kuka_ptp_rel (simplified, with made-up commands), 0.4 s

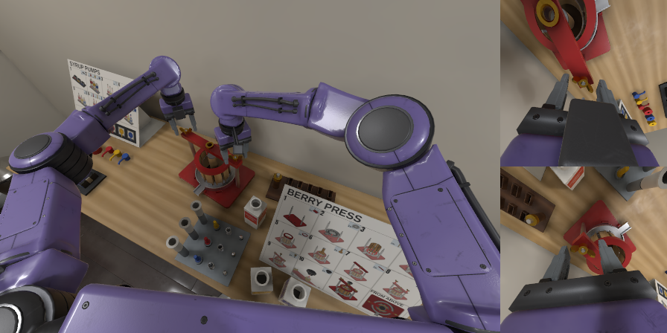R joints 113 -13 52 61 -23 -81 51, 524 96 217, 0 0 -100, -48 88 0, 54. L joints 86 38 96 62 -58 -112 -93, 633 293 217, -1 -1 -100, -45 90 0, 54. Torso joints 801. Base. Head 6 54. Camera 122 7 727, 58 6 -81, 10 -100 0

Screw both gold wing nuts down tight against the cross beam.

R: PTP_REL {A1 -5.50, A2 3.19, A3 9.21, A4 -0.30, A5 -8.88, A6 -6.38, A7 -42.28}
L: PTP_REL {A1 4.09, A2 0.22, A3 -7.04, A4 0.50, A5 2.98, A6 3.41, A7 46.64}
